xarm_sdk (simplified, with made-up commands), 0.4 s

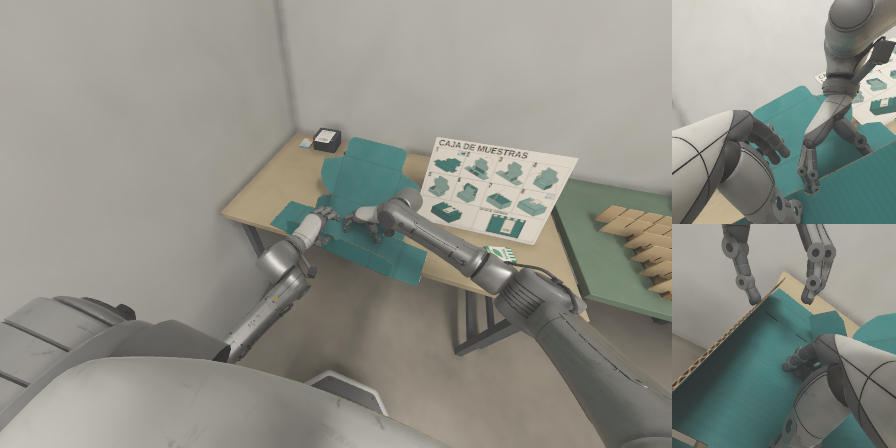R 625 108 796, 2 2 -100, 19 98 3, 101, tips 9 -7 134, 25 108 135, 3 112 135, -11 109 131. L 554 194 874, 63 -24 -74, -75 6 -66, 54, tips 13 -18 134, 25 -88 135, 7 -88 135, -11 -89 131. Base. Camera 125 26 1438, 61 22 -76, 33 -94 0
right.set_servo_cartesian([624.6, 107.6, 796.5, 178.5, 0.6, 169.0])
right.set_gripper_position(829)
right.move_thumb(9.2, -7.1, 133.9)
right.move_index(24.8, 108.4, 135.3)
right.move_middle(3.5, 112.0, 135.1)
right.move_ring(-11.5, 109.0, 131.4)
left.set_servo_cartesian([554.0, 193.9, 873.8, -138.5, -8.0, -101.8])
left.set_gripper_position(444)
left.move_thumb(13.3, -18.1, 133.9)
left.move_index(24.7, -88.5, 135.3)
left.move_middle(6.6, -88.5, 135.2)
left.move_ring(-11.3, -89.4, 131.3)
base.move(0.0, 0.0, 0.0)

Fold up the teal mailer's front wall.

right.set_servo_cartesian([620.8, 106.2, 785.8, 180.4, -0.1, 169.8])
right.set_gripper_position(812)
right.move_thumb(8.7, -7.6, 133.5)
right.move_index(24.8, 108.6, 135.2)
right.move_middle(11.0, 106.3, 136.8)
right.move_ring(-11.4, 109.1, 131.3)
left.set_servo_cartesian([496.4, 191.0, 868.1, -135.2, -8.1, -113.7])
left.set_gripper_position(493)
left.move_thumb(12.4, -11.5, 134.0)
left.move_index(24.7, -90.5, 135.3)
left.move_middle(6.6, -90.4, 135.2)
left.move_ring(-11.3, -90.9, 131.2)
base.move(-0.3, 0.0, 0.0)
